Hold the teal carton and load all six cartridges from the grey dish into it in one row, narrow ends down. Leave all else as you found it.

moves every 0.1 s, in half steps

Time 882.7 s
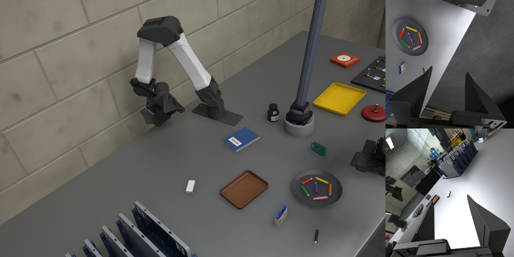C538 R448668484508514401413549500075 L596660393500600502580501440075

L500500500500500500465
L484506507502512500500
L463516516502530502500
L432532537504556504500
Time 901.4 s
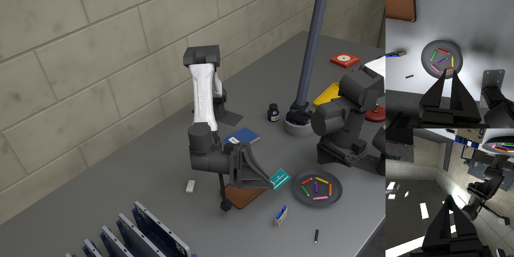C538 R529663393594496465533539586009 L570679423495600499581504558017

L522566464501432486500
L519566477501456488500
L513558487
L508542493
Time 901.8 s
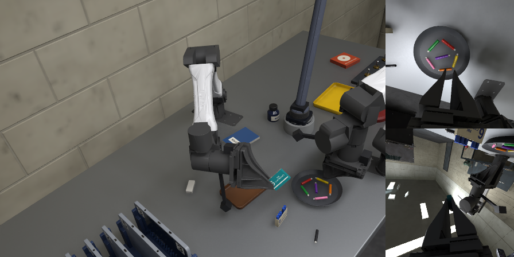C538 R529663393594496465533539586009 L572689420501600500566500575017

L504524496500496498500
hold
hold
L504508498
hold
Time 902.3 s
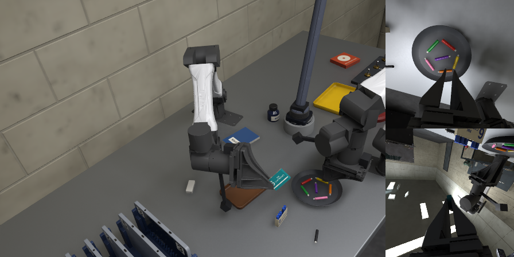C538 R529663393594496465533539586009 L572690420501600500565500576017

L504508500500500498500
L505516512502508496500
L508526524504516496500
L508532526504518496500
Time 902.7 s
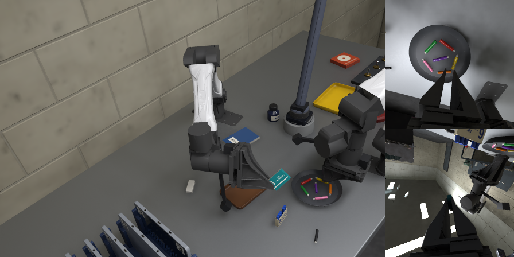C538 R529663393594496465533539586009 L572692421502600500568498573017

L507532520
L503528512502506498500
L503522508
L502516506
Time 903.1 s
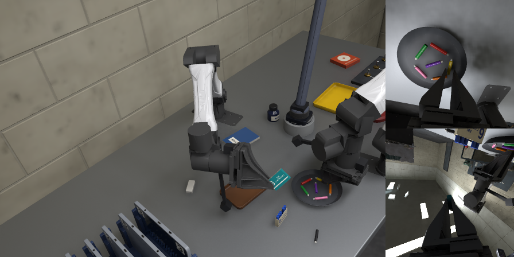C538 R529663393594496465533539586009 L573696423503600501571497570017

L502510504
hold
L502506504502502500496
hold
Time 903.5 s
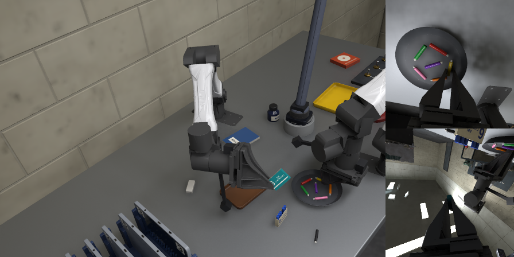C538 R529663393594496465533539586009 L573697423503600501571497570013

L502504504502502500497
hold
L502504504502502500497
hold
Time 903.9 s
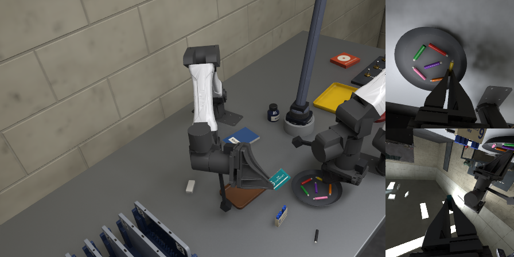C538 R529663393594496465533539586009 L573697423503600501572497570006

hold
hold
L496472502500504502500
L490440503500512504500
L476418504499538512500
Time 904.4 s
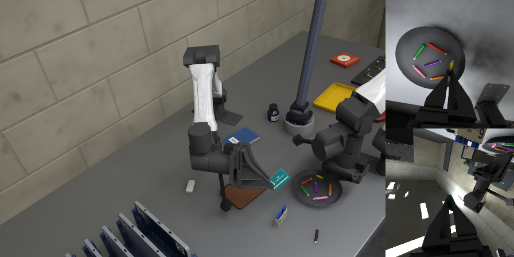C538 R529663393594496465533539586009 L573694423504600501573497568006

L462416504497568520500
L456424505494592524500
L456430503488604527500
L458434497484608525500
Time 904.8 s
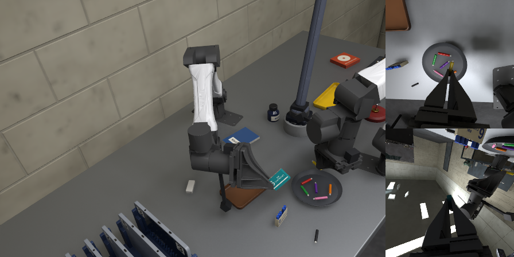C538 R529663393594496465533539586009 L567681424491600499595509529006

L461438491480608525500
L459440485478606526500
L459442481474606526500
L454444477470606526500
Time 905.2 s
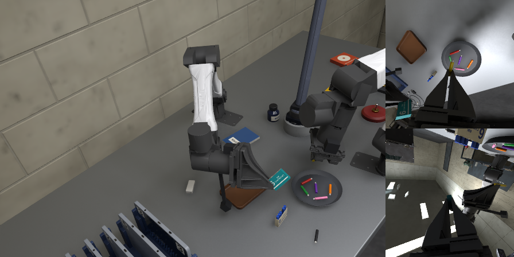C538 R529663393594496465533539586009 L561672421476597497592522466006

L452442473464604526500
L450442469460602527500
L446438465458600527500
L443436462454598525500
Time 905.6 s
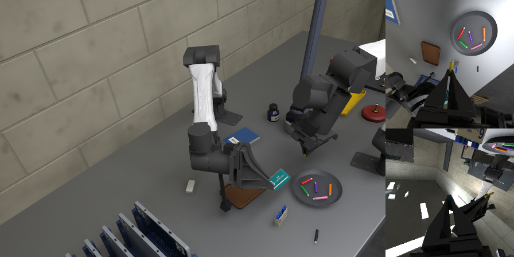C538 R529663393594496465533539586009 L555664417462592495558520421006

L439434462450596525500
L437434462447592524500
L436434464447586522500
L438436468451576521500
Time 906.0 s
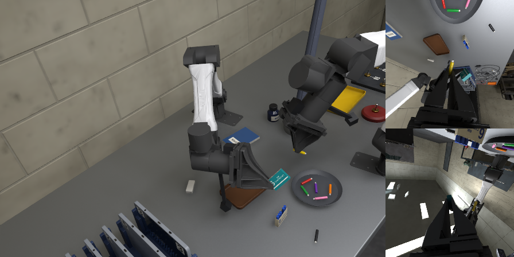C538 R529663393594496465533539586009 L545652409446584495500494400006

L442440474453568519500
L449446479459556517500
L455454483465546514500
L461472487475532510500
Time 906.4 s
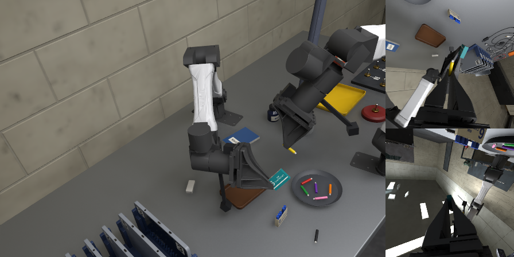C538 R529663393594496465533539586009 L538644405437578495468468411006

L467492490484520505500
L474500496492510503500
L480500501
hold
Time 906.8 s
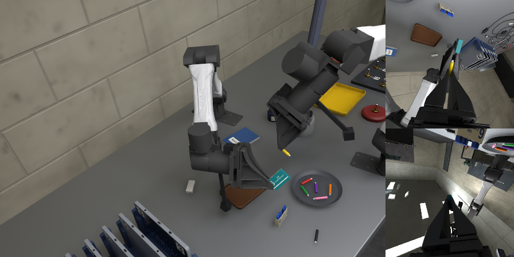C538 R529663393594496465534539586009 L535644404436577495462462415006

hold
hold
L472496500496500506500
L452498499495500508500
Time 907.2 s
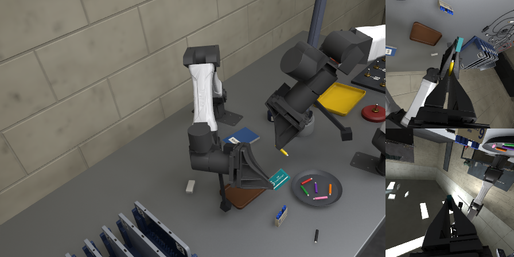C538 R529663393594496465534539586009 L534644404436576495462462416006

L442512498495500508500
L448528495
L461534489
L477538483
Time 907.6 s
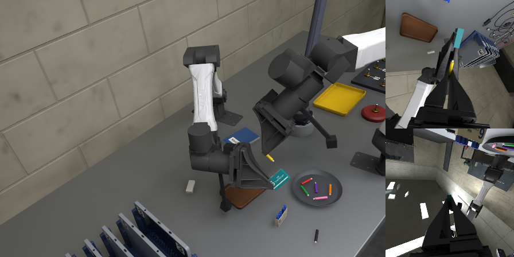C538 R529663393594496465534539586009 L525647403432573493464458417006

L495530484498500502500
L507518486498500502500
L511510489
hold
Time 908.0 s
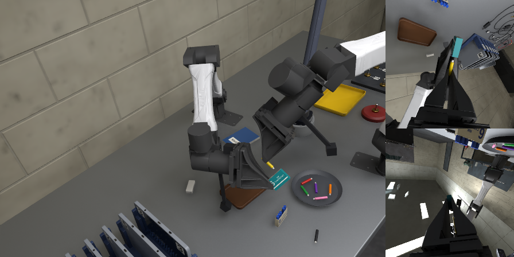C538 R529663393594496465534539586009 L525651401433573492464458417006

hold
hold
L502496496
L504500494500500504500
L507502491
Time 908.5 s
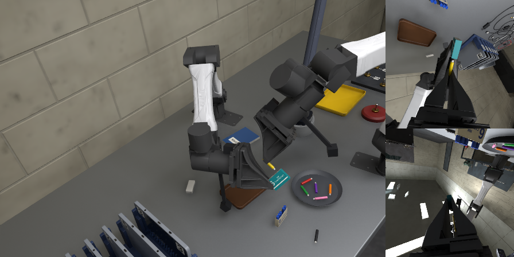C538 R529663393594496465534539586009 L526651401432573492464458417006

L509506489500502504500
L513510487
L515514487
L511510489
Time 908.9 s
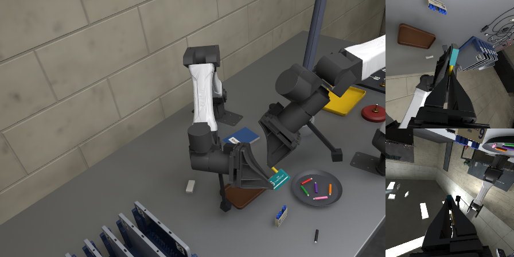C538 R529663393594496465534539586009 L528653398432573493464458417006

hold
hold
hold
L496516494500500500500
L489534493502500498500
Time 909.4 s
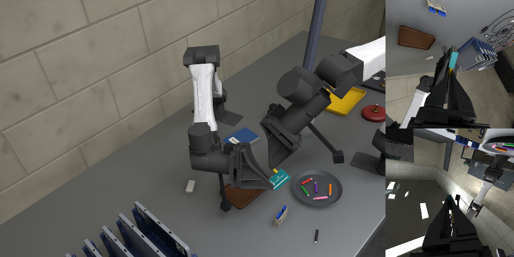C538 R529663393594496465534539586009 L528654398432573492464458417006

L486542493
L484540495
hold
hold
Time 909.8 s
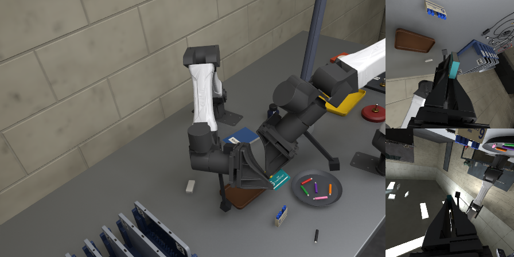C538 R529663393594496465534539586009 L526659397432573493464458417006

L496512498
hold
L498512500502500498510
L500510500
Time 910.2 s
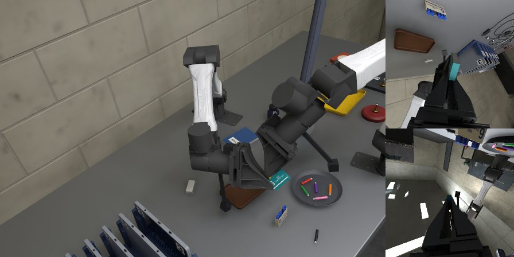C538 R529663393594496465534539586009 L526659397432573493464458417006

hold
L500510502502502498500
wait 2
L497492514
L498470526500500498500
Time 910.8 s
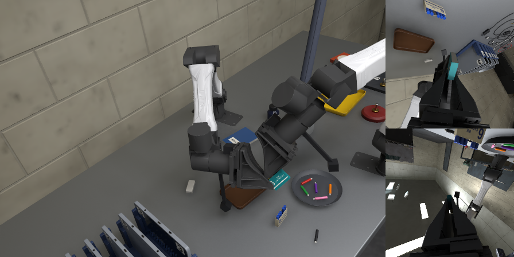C538 R529663393594496466533539586009 L526659398433573493464458417016

L513444539498500500500
L531430550494506500500
L566462552483524487500
L591508548472546470500
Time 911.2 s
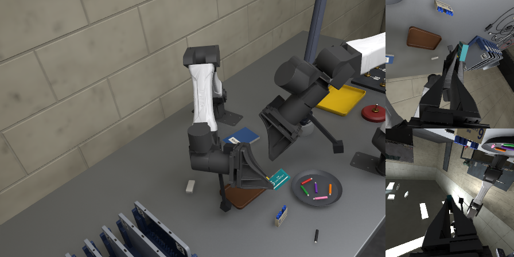C538 R529663393594496466533539586009 L532652405435576494455456422016

L603550539463564454500
L606578533462572446500
L604586531464578444500
L602584529468580446500
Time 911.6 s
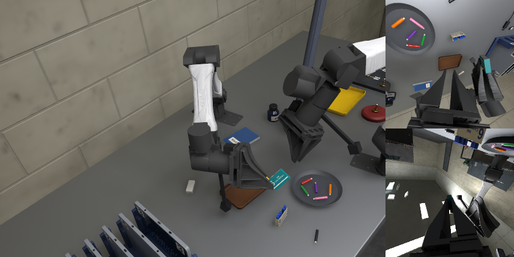C538 R529663393594496466533539586009 L548664411459591498417462459016

L602576527475584450500
L602574523479586449500
L598570524485584453500
L590570524489580455500
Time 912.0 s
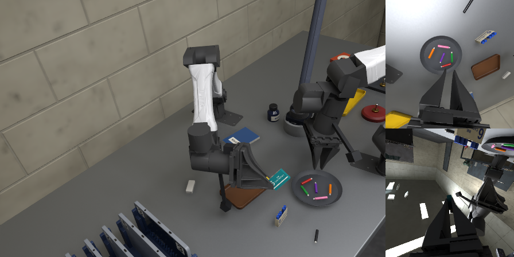C538 R529663393594496466533539586009 L564676415486599501401486509016

L576570521494568462500
L561568516496554470500
L543566509499534478500
L526558504499518486500
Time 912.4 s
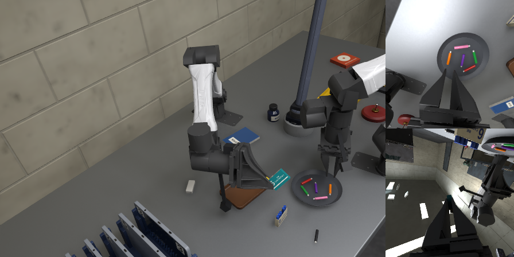C538 R529663393594496466533539586009 L573687418503600501407502537016

L512542501
L508528501
hold
L504508500
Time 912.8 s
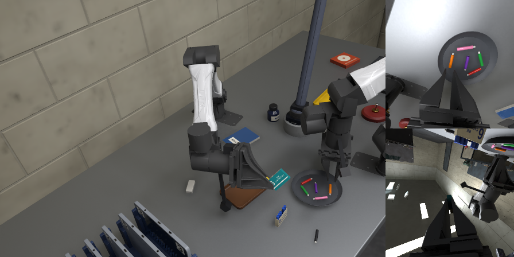C538 R529663393594496466533539586009 L574691418504600501408503538016

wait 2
L500520496496500498500
L497534492496498498500
L500538494496498498500
L502532496
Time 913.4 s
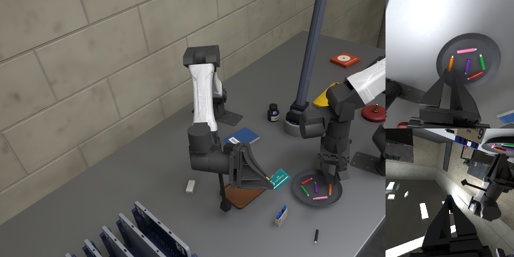C538 R529663393594496466533539586009 L574694417504600500408504538016

L504522496
hold
hold
L502504498498500498496
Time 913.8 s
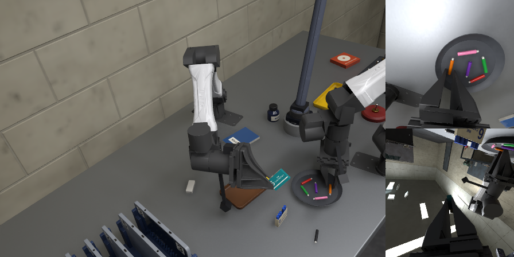C538 R529663393594496466533539586009 L574697417504600500407504538016

hold
L504504498498498498496
L502504498498498500497
L502502498498500500497
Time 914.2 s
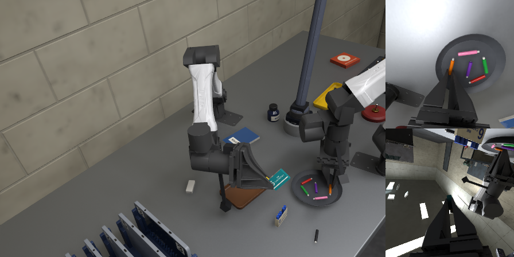C538 R529663393594496466533539586009 L574697417504600500407504537008

hold
L502502498498500498497
hold
hold
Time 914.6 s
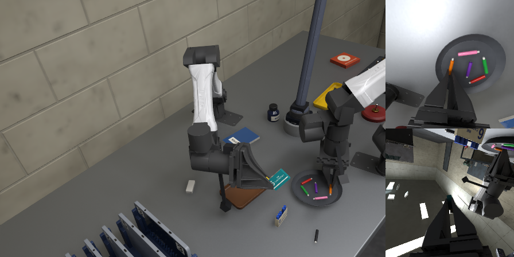C538 R529663393594496466533539586009 L574697417505600499407504537006

L502502498498500500506
hold
hold
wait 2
L498476498
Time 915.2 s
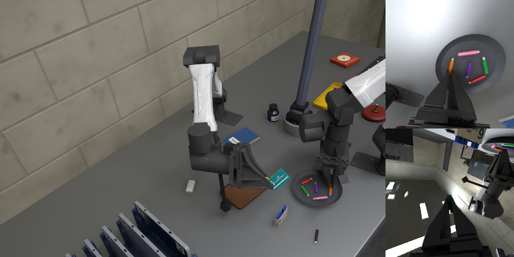C538 R529663393594496466533539586009 L574697417505600499407504537006

L490450497500494504500
L463422488503474514500
L433408480504450528500
L408400474507430540500
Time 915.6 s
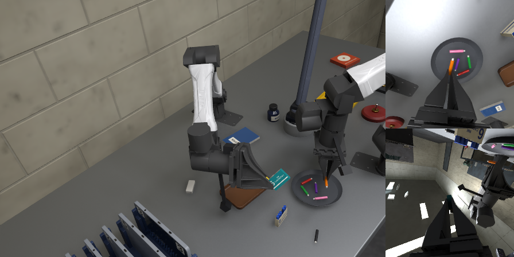C538 R529663393594496466533539586009 L569687416499600501403498526006

L396400473511418545500
L392400471515414549500
L390398469519414551500
L390396467523416551500
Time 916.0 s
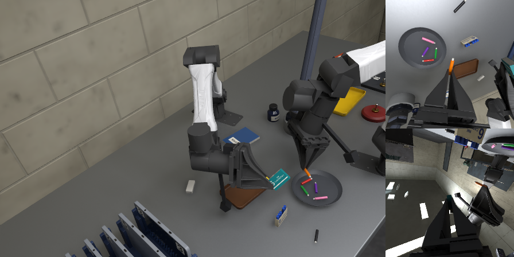C538 R529663393594496466533539586009 L552671411471596501407472477006

L392394467527418552500
L396396467531424552500
L402402468533430550500
L410414472531440546500
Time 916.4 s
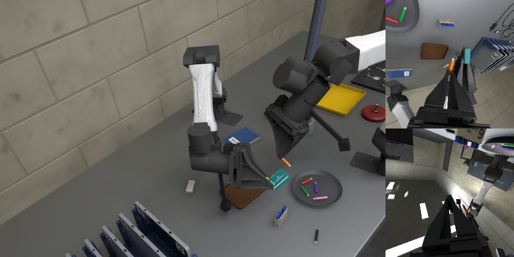C538 R529663393594496466533539586009 L534652406443582496443457430006

L418432477529452540500
L435474480520468527500
L451512483
L475522484505494508500
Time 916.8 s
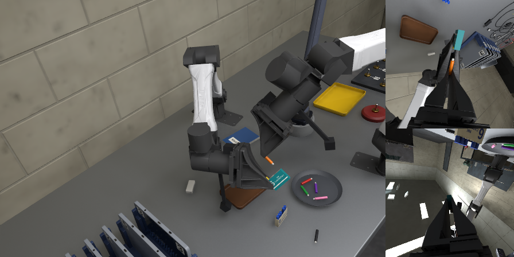C538 R529663393594496466533539586009 L524648403433574493463458417006

L497514484501500508500
L507510488
L510506493
hold
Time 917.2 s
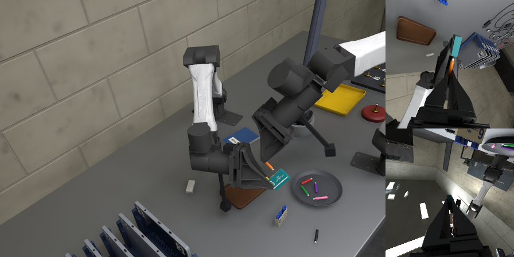C538 R529663393594496466533539586009 L524650401432573493463458417006

hold
hold
L508502493
L513508487500500504500
L517512483
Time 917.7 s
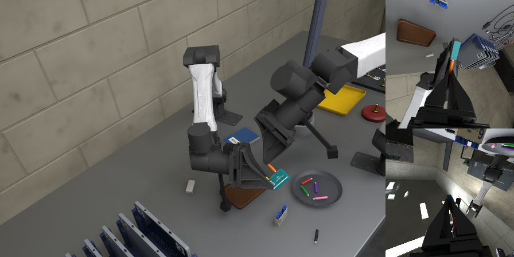C538 R529663393594496466533539586009 L526651400432573493464458417006

L515512485
L509506489
R496502496496500500500 L507504491
L507504491498498500500
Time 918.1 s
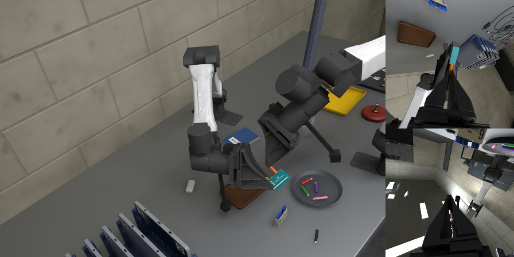C538 R529664393594496466533539586009 L527653399430572494464458417006

hold
L504500494
L490494505498498496500
L481490515498498494500
